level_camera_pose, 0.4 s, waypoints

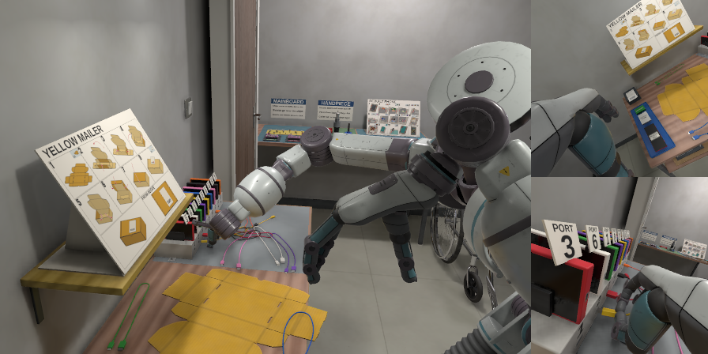R -198 805 1423, -30 92 26, 11 -24 97, 0, tips 27 52 134, 31 68 136, 9 56 78. L 152 346 539, 0 100 0, 100 0 -8, 119, tips 21 14 152, 30 -130 154, 6 -130 154. Base. Camera 825, 1 35 94, 100 -2 0
R450701606470592526511476597000t500500500i500500500m500500500 L538586385500600500600500492119t500500500i500500500m500500500 B500500500

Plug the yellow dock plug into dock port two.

R449701605474592529523477594000t500517489i499484490
